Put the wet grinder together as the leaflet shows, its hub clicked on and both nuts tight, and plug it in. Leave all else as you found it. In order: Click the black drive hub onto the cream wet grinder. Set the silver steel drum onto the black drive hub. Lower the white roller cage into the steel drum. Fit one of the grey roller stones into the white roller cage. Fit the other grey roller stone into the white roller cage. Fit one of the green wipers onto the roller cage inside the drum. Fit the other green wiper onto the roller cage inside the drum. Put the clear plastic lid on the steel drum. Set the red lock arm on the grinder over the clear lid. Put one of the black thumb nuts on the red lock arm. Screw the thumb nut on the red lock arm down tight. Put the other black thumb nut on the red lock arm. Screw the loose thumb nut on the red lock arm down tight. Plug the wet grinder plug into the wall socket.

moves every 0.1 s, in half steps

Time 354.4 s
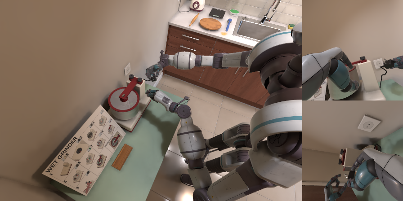C554 R512708456501475403407536489019t521530653i525584655m508556578e639685477 L509703405446565554570570486032t521478653i521406655m509446592e576717261

R488454515486524474500t504533489 L462470445516468484500
R487454514488524475500e550486515 L462468445515468482500
R484456516488522473500e544490509 L461470447515468482500
R482458517486522472500 L463470447516468484500
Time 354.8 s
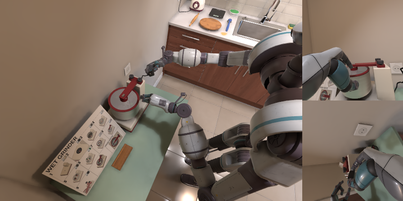C554 R508699460481468407415553499019t521531653i525584655m508556578e649682480 L500696393444566550579560510032t521478653i521406655m509446592e584719265

R478460520486524474500 L461468447516468484500e523512533
R478466520488524475500 L461468447514468484500e515510537
R473472523488524473500t506532489i504466487 L461470447514468484500e512510544
R470476526488524473500 L461470447515470482500e508508545
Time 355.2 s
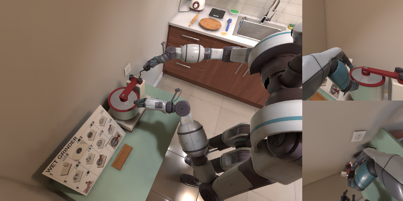C554 R502692465459466415428569507019t522531653i526584655m508556578e655675485 L492690382442568545581548533032t521478653i521406655m509446592e587721272

R468488527488522473500 L461470447515470482500e476500532
R465494528488522475500 L459466446514468484500e456494525
R466510526488524473500 L458468443515468482500e441488518
R468522525488524473500 L458468443515470482500e445488524
